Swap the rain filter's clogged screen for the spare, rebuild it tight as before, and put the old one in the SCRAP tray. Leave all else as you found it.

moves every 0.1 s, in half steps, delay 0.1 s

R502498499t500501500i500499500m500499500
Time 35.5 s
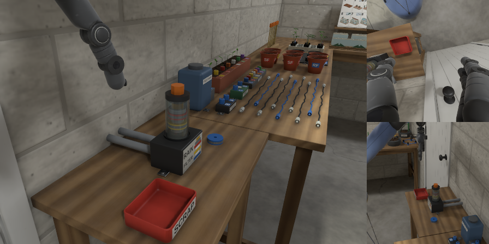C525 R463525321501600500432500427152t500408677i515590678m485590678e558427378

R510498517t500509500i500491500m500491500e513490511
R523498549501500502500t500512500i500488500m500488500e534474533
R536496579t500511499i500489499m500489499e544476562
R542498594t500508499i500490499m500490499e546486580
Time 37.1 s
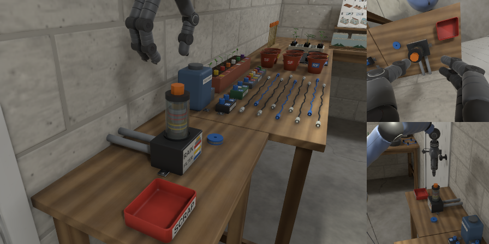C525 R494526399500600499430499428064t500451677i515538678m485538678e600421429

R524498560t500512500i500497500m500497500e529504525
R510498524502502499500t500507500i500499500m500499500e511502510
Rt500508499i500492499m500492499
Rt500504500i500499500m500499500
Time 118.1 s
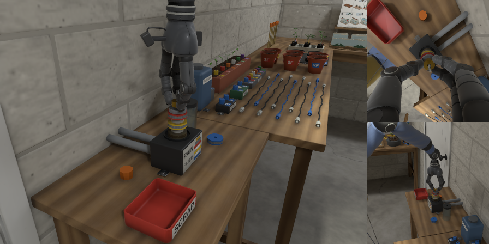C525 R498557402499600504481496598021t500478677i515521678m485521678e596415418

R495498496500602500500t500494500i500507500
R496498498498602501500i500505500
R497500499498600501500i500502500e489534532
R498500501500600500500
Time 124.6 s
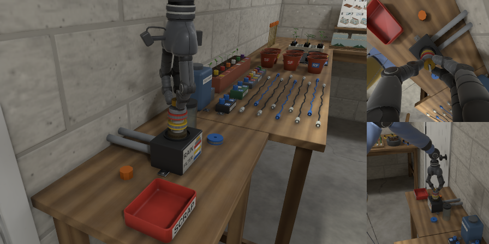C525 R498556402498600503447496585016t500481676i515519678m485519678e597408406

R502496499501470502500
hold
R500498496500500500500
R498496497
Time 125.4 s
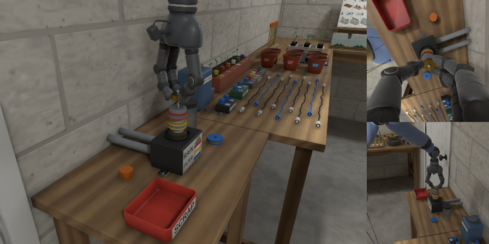C525 R498550402497600503436496577017t500480676i515519678m485519678e601404404

R482446485500528500500i500494498e500502504
R458470472500566500500e466532525
R439498464499590498500
R430518460500598500500t500507497
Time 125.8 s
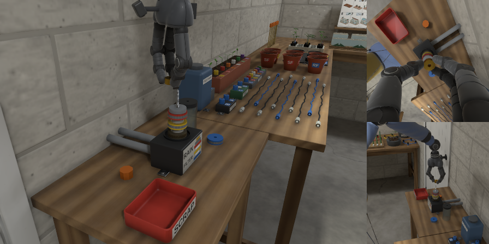C525 R488544397499600504482496598017t500480676i515520678m485519678e596408406

R430530458500598500500m500494498
R435538457500598500500
R442548462499598503500
R451560469499600503500
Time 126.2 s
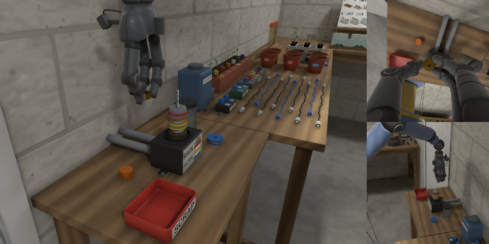C525 R476552389502600504545496589017t500480676i515519678m485519678e578422409

R461570477501600502500e432582527
R470576481500598500500e438584528
R476578484501598502500e448590538
R483580491499598503500e458594546
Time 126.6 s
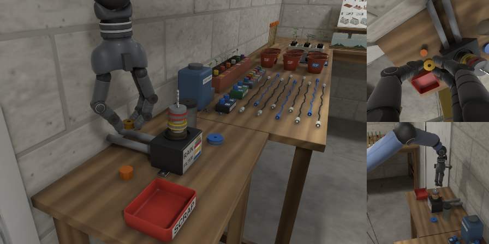C525 R468571385504600501596496526017t500480676i515519678m485519678e566440416

R491584493499598503500e466594548
R495582496499598503500e470594548
R498572497500572500500
R498554497500532500500
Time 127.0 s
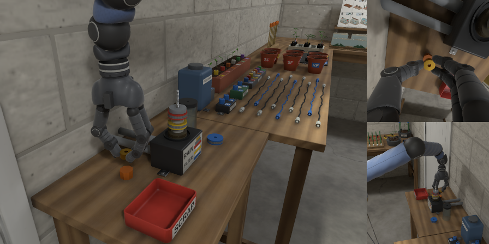C525 R467588385504600499594496467017t500480676i515519678m485519678e560459425

R501532497
R502510496
hold
hold
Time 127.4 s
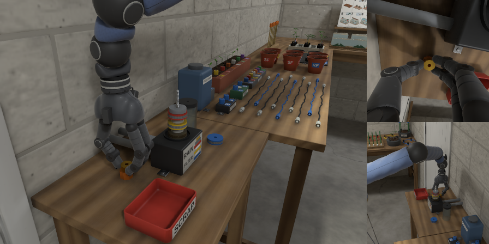C525 R468591384504600499594496466017t500480676i515519678m485519678e559462426

R499498498t500507498i500495499m500495499
Rt500503499i500498499m500498499
Rt500499500i500500499m500501500
R501498497t500498500i500501500m500502500
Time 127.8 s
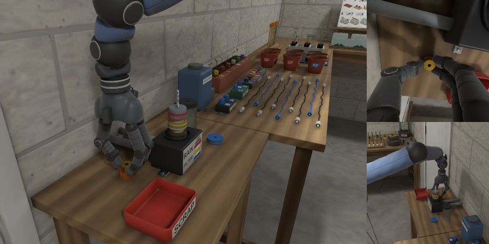C525 R467591385504600499594496466019t500479676i515520678m485520678e559462426

Rt500497500i500503500m500503500
Rt500497500i500504500m500504500
Rt500491500i500509500m500508500
Rt500484500i500516500m500516500
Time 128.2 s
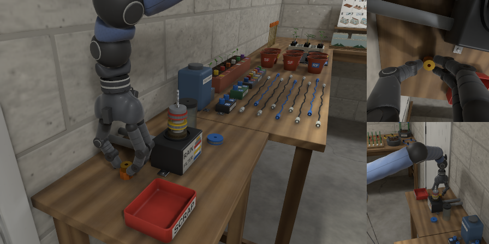C525 R468591384504600499594496467028t500475676i515525678m485525678e559462426

Rt500485500i500515500
Rt500490500m500510500
hold
hold
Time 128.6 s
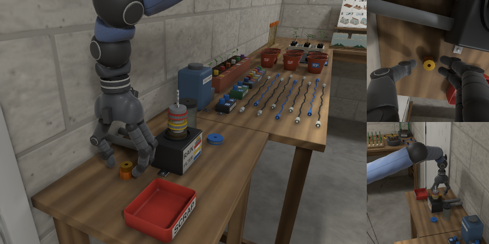C525 R468591385504600499594496467057t500460677i515539678m485539678e559462426

hold
R501484497
R501464497
R511440503501520502500
R525420511501548502500
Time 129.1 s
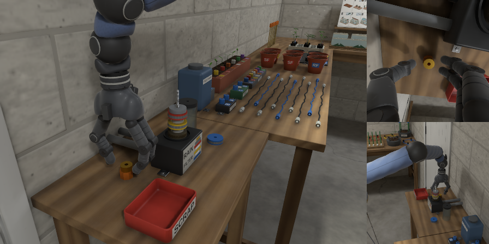C525 R468584385503600499592497461057t500460677i515539678m485539678e561458427

R539412523501566502500
R552412529500574500500e560472546
R559414532498576501500e571448532
R562414533500576500500e574442526
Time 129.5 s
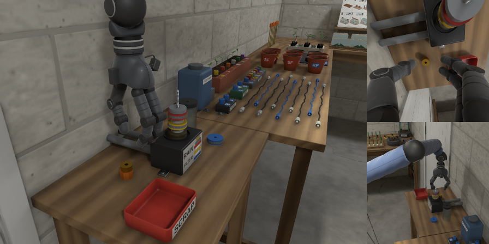C525 R479565391501600498560498420057t500460677i515539678m485539678e576450436

R562414533500576500500e575436516
R562416533499578498500e576442515
R562430533499574498500e573448510
R561452536501572497500e567460514
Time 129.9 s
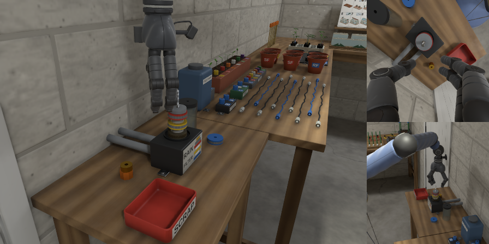C525 R490550398499600498513498401057t500460677i515539678m485539678e593436440

R543496525502568499500e538498524
R520552509500566500500e497540534
R503588501501552497500e472560531
R497592499501532497500e467560527
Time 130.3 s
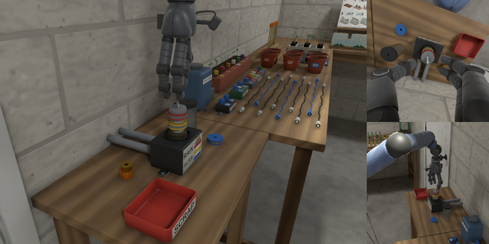C525 R498554403499600499464499407057t500460677i515539678m485539678e596441446

R500578496502514499500e475550520
R501554495e482536513
R501530495e489522509
R501510497
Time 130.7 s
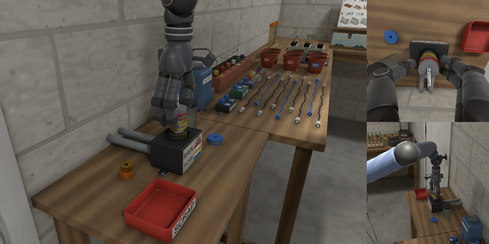C525 R498569403500600500454500411057t500460677i515539678m485539678e592449449

R499500498
hold
Rt500501500m500499500
Rt500505500i500495500m500495500
hold
